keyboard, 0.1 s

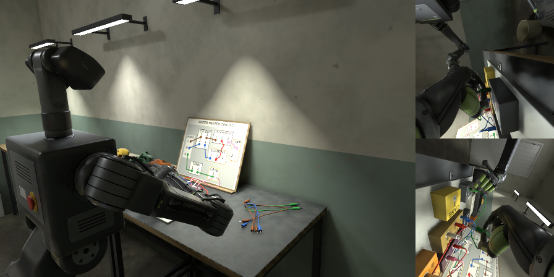R -206 423 1154, 31 43 85, -92 -11 39, 3, tips 17 31 106, 19 54 108, 7 45 63, -10 43 56, -22 41 51. L -343 504 1214, 83 52 19, -30 13 95, 0, tips 14 -39 105, 18 -59 108, 6 -45 63, -10 -43 56, -22 -42 51. Base. Camera 564, -1 21 98, 100 4 0

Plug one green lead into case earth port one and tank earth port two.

R> x3
